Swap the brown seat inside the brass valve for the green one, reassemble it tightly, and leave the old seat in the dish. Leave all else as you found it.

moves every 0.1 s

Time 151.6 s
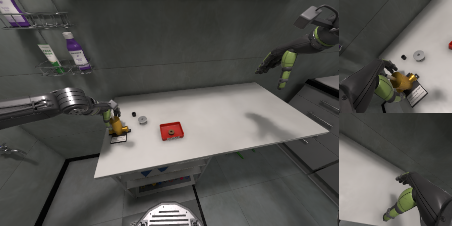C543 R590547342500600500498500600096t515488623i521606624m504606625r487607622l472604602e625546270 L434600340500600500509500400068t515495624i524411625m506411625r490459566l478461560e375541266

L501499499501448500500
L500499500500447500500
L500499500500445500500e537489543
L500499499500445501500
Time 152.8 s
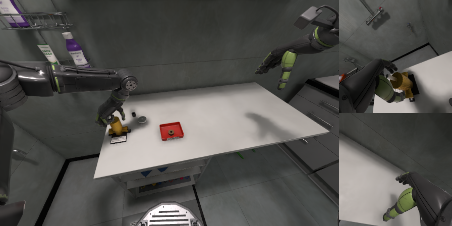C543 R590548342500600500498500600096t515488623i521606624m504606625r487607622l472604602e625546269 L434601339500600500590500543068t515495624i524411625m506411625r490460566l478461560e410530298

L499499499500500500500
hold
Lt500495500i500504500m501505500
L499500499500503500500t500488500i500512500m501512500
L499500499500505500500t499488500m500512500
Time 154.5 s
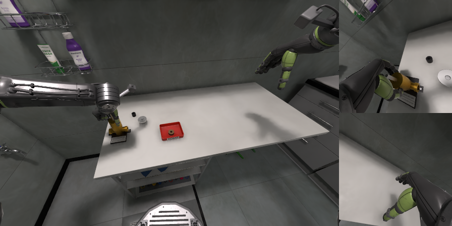C543 R590548342500600500498500600096t515488623i521606624m504606625r487607622l472604602e625546270 L434601340500600500574500432042t515482624i524424626m506426625r490460560l479461554e393527285

L500499500499554499500
L500499499499554500500
L500499499500551500500e471516463
L500500499500546499500
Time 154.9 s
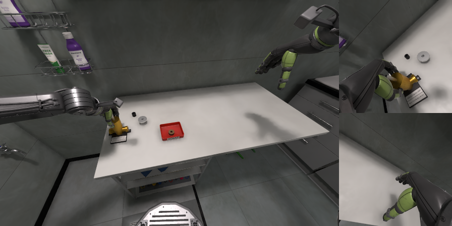C543 R590547342500600500498500600096t515488623i521606624m504606625r487607622l472604602e625546270 L434601340499600500504500400042t515482624i523425626m506426625r490459559l478460553e379535269

L500500499499542499500
L500500498499538500500
L500500499499536500500
L500500499499535499500e496513498
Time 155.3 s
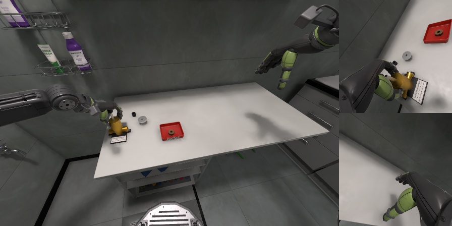C543 R590547342500600500498500600096t515488623i521606624m504606625r487607622l472604602e625546270 L434601340499600500448500414042t514483624i523425626m506426625r490459559l478460553e374539262

L500500499499535499500e498518504
L500500499500536500500e502519511
L501500499500539500500e505520516
L501500499499545500500e510521524
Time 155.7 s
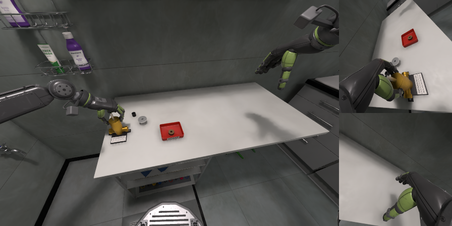C543 R590547342500600500498500600096t515488623i521606624m504606625r487607622l472604602e625546270 L434600340500600500410500456042t514483624i523425626m506426625r490459559l478460553e374547266

L500500499499551500500
L500500498500553500500
L501500498500555501500
L501500498500555501500e534500541
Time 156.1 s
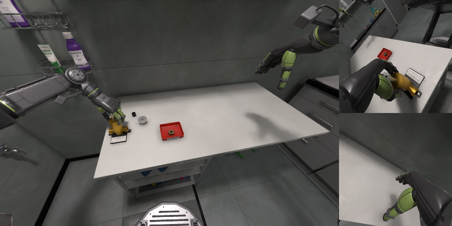C543 R590547342500600500498500600096t515488623i521606624m504606625r487607622l472604602e625546270 L434601340500600500406500534042t515483624i523426626m506427625r490459559l478460553e384552281

L500500498499555501500e537495538
L499499498500555501500
L500499498500553501500e535494528
L500499498500551501500e533483523
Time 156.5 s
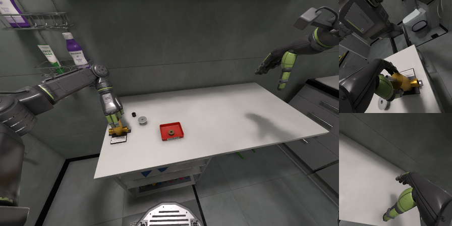C543 R590548342500600500498500600096t515488623i521606624m504606625r487607622l472604602e625546269 L435601339501600500461500592042t516484624i523426626m506427625r490459559l478460553e399551295

L499499498500546501500e527477515
L498499499500534501500e520479509
L499499499500521501500
L499499499501509501500
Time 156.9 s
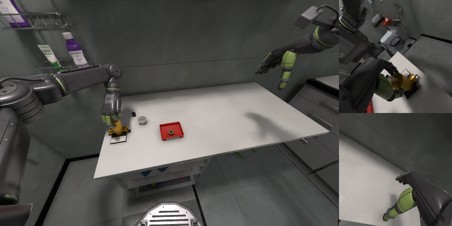C543 R590548342500600500498500600096t515488623i521606624m504606625r487607622l472604602e625546269 L435601339501600499504501600042t516484624i523426626m506427625r490459559l478460553e407543300

L498499499501503501500t498493499i500503499m500501500r500499499l500499500
hold
L499499499
L499499499500499500500t499495500i500502500
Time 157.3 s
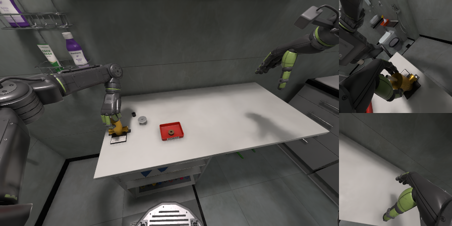C543 R590548342500600500498500600096t515488623i521606624m504606625r487607622l472604602e625546269 L434601339500600500505500600042t515484624i524426625m506427625r490458558l478459553e407543300

L499499499500497500500t500499500i500501500m500501500
L499499499500496500500t501502500i500499500m500499500
L500499499501496500500t501504500i500496500m500496500
L500499499501495500500t501507500i500492500m500492500r500501501l500501501
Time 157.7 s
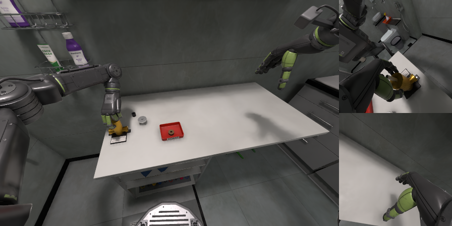C543 R590548342500600500498500600096t515488623i521606624m504606625r487607622l472604602e625546269 L435601339500600500499500600048t515486624i524423625m506424625r490458558l478459553e407543300

L499499499500489500500t500510500i500488500m500487500r500500503
L498500499500480500500t500507500r500500504l501502503
L499500500501467500500r500500504l501502503e486500491
L499500500501456500500l501501503
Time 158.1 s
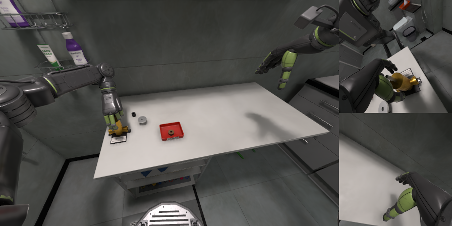C543 R590548342500600500498500600096t515488623i521606624m504606625r487607622l472604602e625546269 L434601340499600501461499592067t515494624i524412625m506412625r490459563l479461556e403544297

L499499499501450500500m500499500r500500502e471501480
L499499499500447499500r500500502l500500502
L498499500501446499500e464498466
L498499500501445499500l500500502
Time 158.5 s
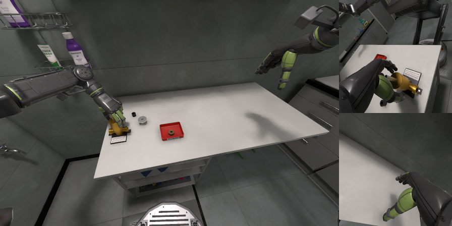C543 R590548342500600500498500600096t515488623i521606624m504606625r487607622l472604602e625546269 L434601340499600500411499545068t515495624i524412625m506412625r490459565l479461558e389544286

L499498499501446500500r500501501e468496460
L499498499501447500500
L500499499501451499500e479493465
L500499499501455499500
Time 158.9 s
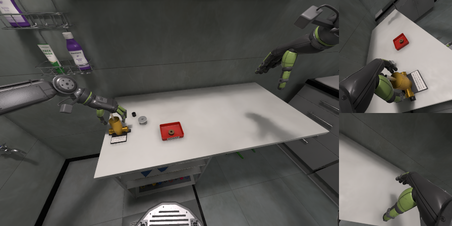C543 R590547342500600500498500600096t515488623i521606624m504606625r487607622l472604602e625546270 L434601340500600499408499460068t515495624i524412625m506412625r490459566l479461559e377542270

L500498499501459500500
L500498498501464500500
L500499498501467500500
L500499498500467500500e498500495
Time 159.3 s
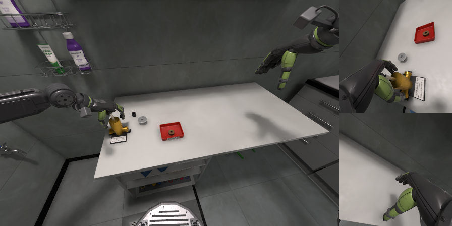C543 R590548342500600500498500600096t515488623i521606624m504606625r487607622l472604602e625546270 L434601340499600500437500422068t515495624i524412625m506412625r490459566l479461559e374538263

L500499499500466500500e498506499
L499499500500465500500e500510505
L499498500501463499500
L500498500501458500500
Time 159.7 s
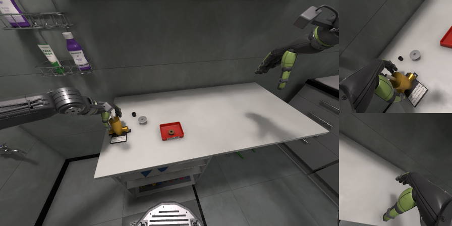C543 R590548342500600500498500600096t515488623i521606624m504606625r487607622l472604602e625546270 L433601340500600499493499400068t515495624i524412625m506412625r490459566l479461559e374541264

L500498500501455500500
L501499499501451500500e524486535
L500499499500448500500
L500499500500448500500
